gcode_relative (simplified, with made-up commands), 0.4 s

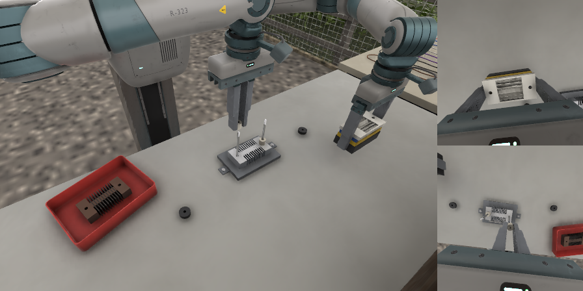R 577 8 150, -1 -1 -100, -1 -100 1, 16. L 726 302 67, 0 0 -100, -2 -100 0, 110. Base. Camera 927 -278 512, -60 39 -70, 56 83 -1

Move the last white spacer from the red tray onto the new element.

T1 G91 G1 X-0.2 Y0.6 Z-1.8 A0.0 B0.0 C0.0 S9.0
T2 G91 G1 X0.0 Y-0.4 Z0.1 A0.0 B0.0 C0.0 S99.5
